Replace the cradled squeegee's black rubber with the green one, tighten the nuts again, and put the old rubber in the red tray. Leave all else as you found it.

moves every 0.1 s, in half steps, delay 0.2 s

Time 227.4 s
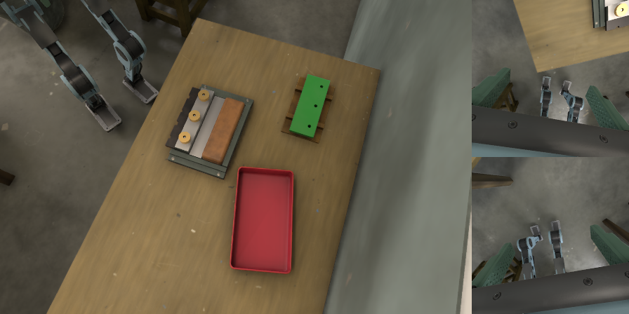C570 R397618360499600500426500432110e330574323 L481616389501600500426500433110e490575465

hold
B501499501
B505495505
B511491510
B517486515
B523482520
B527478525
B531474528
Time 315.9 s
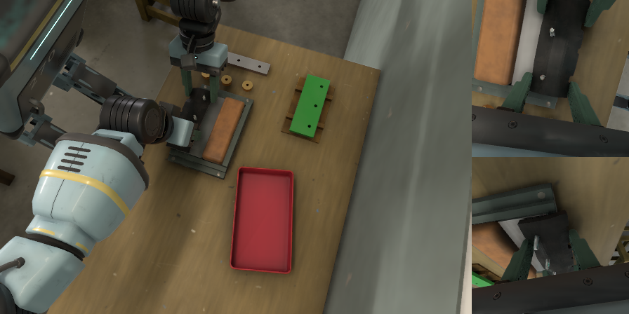C570 R471662323521592532407509534052e432592235 L478661344496594465406509534052e501618438

R500494500 L500496500
R500490500 L500490500
R500482500 L500482500
R500476500 L500476500
R500470500 L500470500
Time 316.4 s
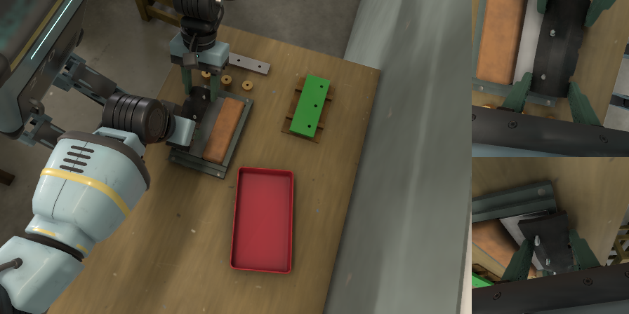C570 R471658323519592533406507534052e431591235 L479658344495594465406508534052e501617438

R500466500 L500464500
R500464500e494474502 L500462500
R500454500 L500454500
R500448500 L500448500
R500452500 L500452500
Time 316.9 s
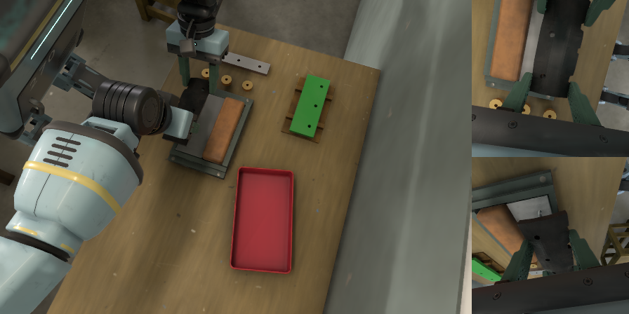C570 R471647323519592533406507534052e429585235 L478647345495594465406508534052e502611437

R500462500 L502462499
R500478500 L502478499
hold
hold
hold
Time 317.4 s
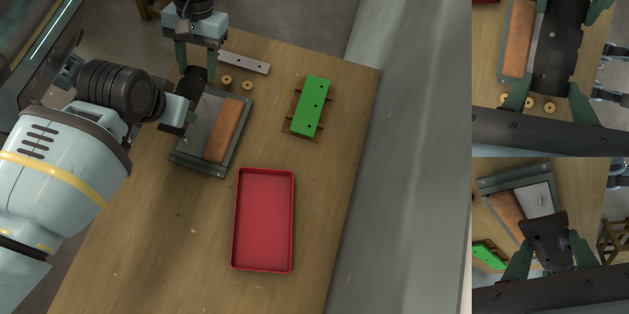C570 R471641323519593533406507534052e428581235 L478640344495594466406507534052e503607436

L500500500500500500514
hold
hold
hold
L503498510
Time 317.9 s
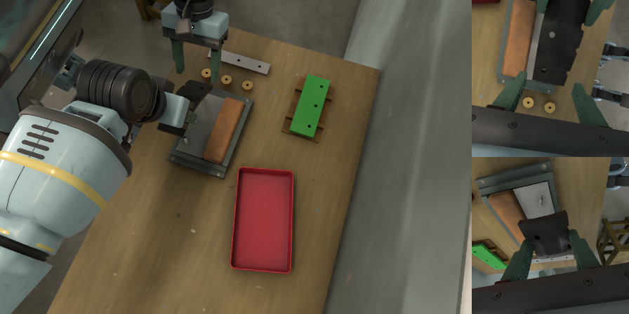C570 R471641323519592533406507534052e428581235 L478640344495594465406507534066e503607436

L510494528
R506500495500498500500 L531492545e484492551
R516500482501494502500 L560492552e479492563
R532498464500492503500 L584498535504500499500
R547498447500492503500 L599504503512498498500
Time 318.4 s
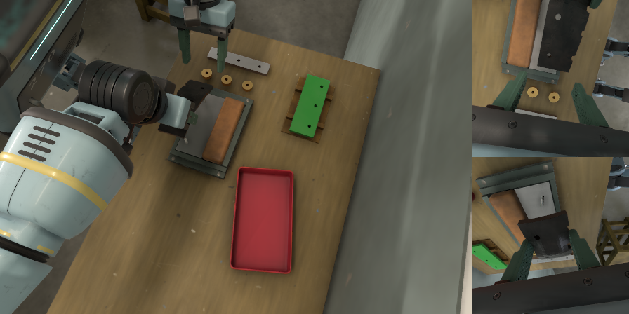C570 R472641321518592534406507532052e427582234 L486638353495594465406508534066e500606446

R557498437500492503500 L605510478519498498500
R560498434500492503500e494514492 L605510468520500497500
R560498437500492503500e496508495 L605510465520500497500
R560498437500492503500 L605510465517498496500e516480421
R560496434500492503500 L602512464517498496500
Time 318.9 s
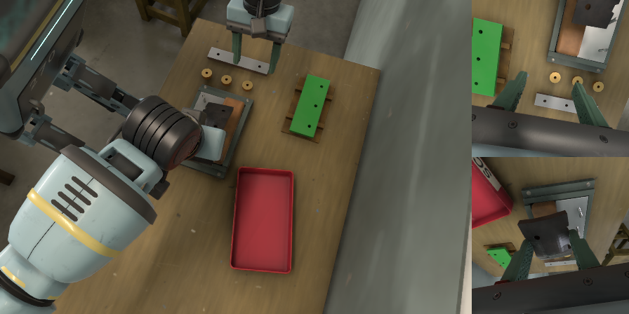C570 R489640303512593535403503524052e425586231 L516640347496598481406503535066e503605434

R560496434501492502500 L603516466519498495500
R558500435501492502500 L590528469519500495500
R558498435500492503500 L571536477519500495500
R553498442500490503500 L544538485516500495500
R547500450501490502500 L521536494
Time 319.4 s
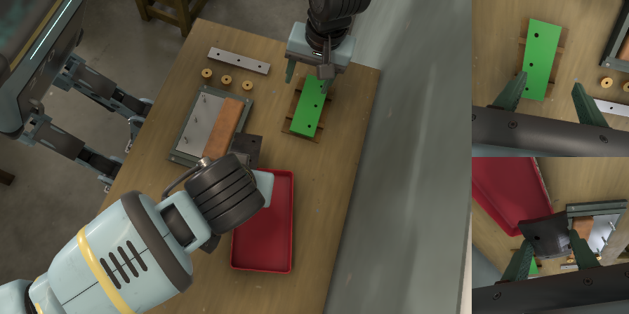C570 R505639285506593537401500516052e429590233 L539647340499600498406499534066e504602411

R536502461 L506524498
R524504473 L502512499
R513504487
R505502493 L499500498
R502500499
